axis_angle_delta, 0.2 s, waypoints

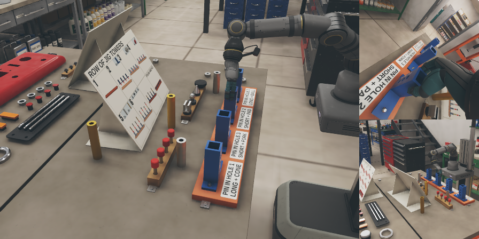R 515 317 1001, 0 -1 -100, 0 100 -1, 34, tips 13 14 105, 18 61 105, 4 61 105. Base. Camera 421 1298 1521, 23 -81 -54, -96 -27 0

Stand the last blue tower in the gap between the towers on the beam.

position: 0.0 -0.1 -0.3; rotation: -0.93 -0.22 -0.30 0.1; gripper: 1.9; thumb: 0.2 3.0 -0.9; index: -0.1 -1.9 -0.5; middle: 0.0 -1.1 -0.4
base: 0.0 0.0 0.0
